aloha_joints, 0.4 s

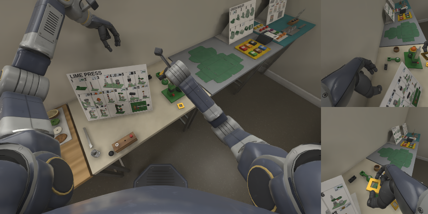R joints 12 44 -52 96 2 -85 93, 590 -18 254, 35 47 -81, 81 -59 0, 23, tips 16 21 107, 18 72 108, 6 45 63, -10 43 56, -22 42 51. L joints 33 87 -55 48 81 -82 -5, 663 231 366, -15 -19 -97, -93 36 8, 42, tips 15 -19 124, 24 -75 125, 6 -75 125, -10 -41 66, -22 -39 60. Torso joints 674. Base. Head 0 58. Camera 104 1 700, 53 0 -85, 0 -100 0
[0.568, 1.524, -0.965, 0.839, 1.407, -1.439, -0.086, 0.44, 0.015, -0.019, 0.124, 0.024, -0.075, 0.125, 0.006, -0.075, 0.125, -0.010, -0.041, 0.066, -0.022, -0.039, 0.060, 0.208, 0.768, -0.902, 1.676, 0.041, -1.477, 1.618, 0.24, 0.016, 0.021, 0.107, 0.018, 0.072, 0.108, 0.006, 0.045, 0.063, -0.010, 0.043, 0.056, -0.022, 0.042, 0.051, 0.674, 0.000, 0.000, 0.000, 0.001, 1.011]

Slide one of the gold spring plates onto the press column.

[0.569, 1.523, -0.965, 0.842, 1.407, -1.440, -0.084, 0.43, 0.015, -0.019, 0.124, 0.024, -0.075, 0.125, 0.006, -0.075, 0.125, -0.010, -0.041, 0.066, -0.021, -0.039, 0.059, 0.157, 0.855, -0.863, 1.509, -0.059, -1.546, 1.792, 0.09, 0.017, 0.030, 0.104, 0.018, 0.063, 0.104, 0.006, 0.045, 0.063, -0.011, 0.043, 0.056, -0.022, 0.042, 0.051, 0.674, 0.000, 0.000, 0.000, 0.000, 1.010]
